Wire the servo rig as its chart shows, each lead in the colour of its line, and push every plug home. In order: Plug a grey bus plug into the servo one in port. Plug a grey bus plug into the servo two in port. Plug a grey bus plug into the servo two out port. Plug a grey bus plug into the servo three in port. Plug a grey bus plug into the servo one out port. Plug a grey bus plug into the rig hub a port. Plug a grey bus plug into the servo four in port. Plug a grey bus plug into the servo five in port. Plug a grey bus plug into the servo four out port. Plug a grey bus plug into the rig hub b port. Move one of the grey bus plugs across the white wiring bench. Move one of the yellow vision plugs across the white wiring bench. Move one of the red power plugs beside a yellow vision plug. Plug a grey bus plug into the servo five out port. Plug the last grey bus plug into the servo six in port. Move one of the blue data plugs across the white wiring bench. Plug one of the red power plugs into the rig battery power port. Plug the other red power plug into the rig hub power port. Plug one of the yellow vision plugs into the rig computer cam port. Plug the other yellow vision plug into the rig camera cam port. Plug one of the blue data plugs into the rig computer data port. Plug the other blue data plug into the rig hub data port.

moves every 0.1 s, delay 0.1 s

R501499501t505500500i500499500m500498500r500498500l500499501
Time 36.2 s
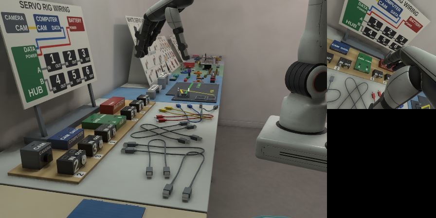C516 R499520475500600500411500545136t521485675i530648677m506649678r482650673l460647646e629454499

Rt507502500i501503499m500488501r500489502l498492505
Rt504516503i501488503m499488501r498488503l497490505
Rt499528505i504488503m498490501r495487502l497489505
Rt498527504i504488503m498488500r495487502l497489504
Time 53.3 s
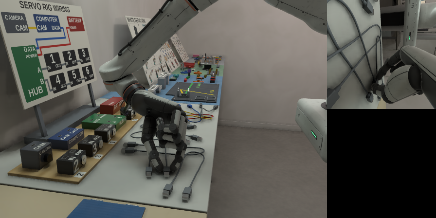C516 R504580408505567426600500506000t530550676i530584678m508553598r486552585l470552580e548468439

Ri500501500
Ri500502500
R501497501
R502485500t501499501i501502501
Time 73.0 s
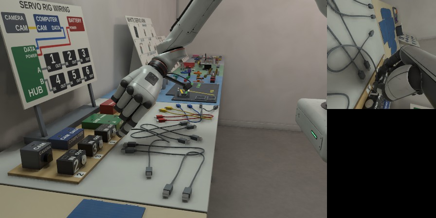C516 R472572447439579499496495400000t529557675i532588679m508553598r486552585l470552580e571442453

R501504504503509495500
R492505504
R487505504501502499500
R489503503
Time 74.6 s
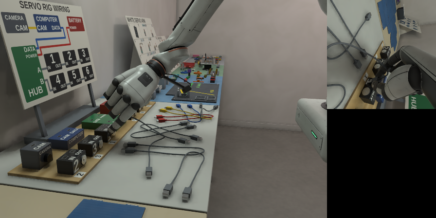C516 R463569452432572513481500402000t532557675i532588679m508553598r486552585l470552580e572441451

R499497500501500505500
R501487500
R503477500
R502478500499500499500
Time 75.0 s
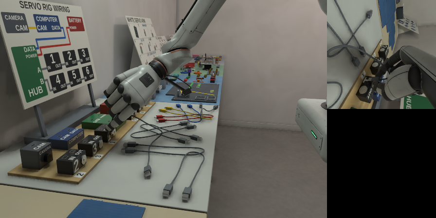C516 R463567452428569513481500402000t532557675i532588679m508553598r486552585l470552580e573440451

R496486501497499495500
R486493503496499490500
R480496504496499487500
R480497503497500487500
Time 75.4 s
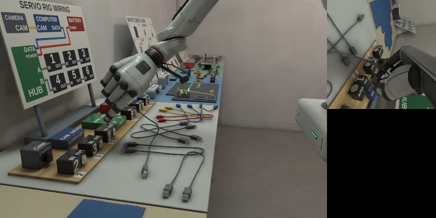C516 R459561452436576510482498402000t531557675i532588679m508553598r486552585l470552580e572441451

R483498503499501488500
R489500502500501492500
R495503501500501496500
R499502500
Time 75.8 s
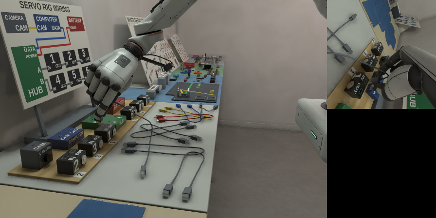C516 R453562453449585509482499402000t531557675i532588679m508553598r486552585l470552580e567445451

hold
hold
hold
hold
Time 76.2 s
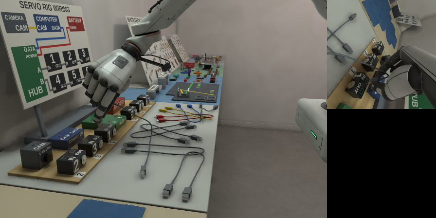C516 R453562453449586509481499402000t531557675i532588679m508553598r486552585l470552580e567445451

hold
R500501502497499499500
R500503504493497498500
R500505505491497498500
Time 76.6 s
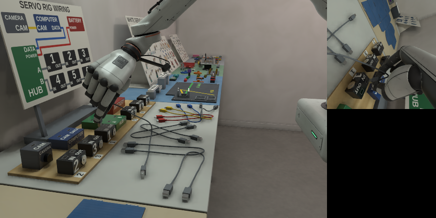C516 R453563453450587504483495402000t531557675i532588679m508553598r486552585l470552580e565448453

R501504505492497498500
R501502503495498499500
hold
hold
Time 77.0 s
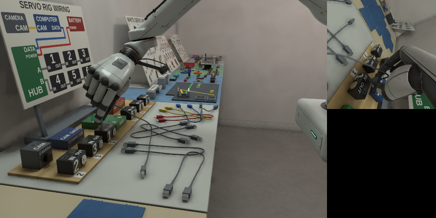C516 R453565454452588496486487402000t531557675i532588679m508553598r486552585l470552580e563452456

hold
R501501500
R501503500
R501504500
R500503500
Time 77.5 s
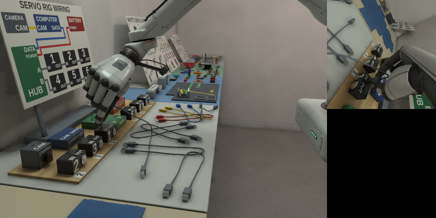C516 R453566454452588496485487402000t531557675i532588679m508553598r486552585l470552580e562453457

hold
hold
hold
R502502500
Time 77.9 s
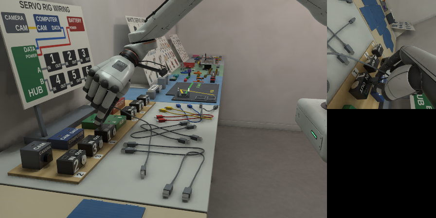C516 R453566454452588496485487402000t531557675i532588679m508553598r486552585l470552580e562453457

R502503500
hold
R501501500
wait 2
R501500500
